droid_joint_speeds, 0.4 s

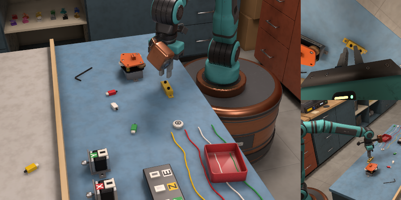R joints -10 6 103 -1 69 3, 707 113 56, 2 -2 -100, -12 99 -2, 18. Camera 1588 763 698, -64 -52 -57, -62 78 -2

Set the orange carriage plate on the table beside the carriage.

[0.10, -0.19, 0.10, -0.34, -0.20, 0.83, 0.84]
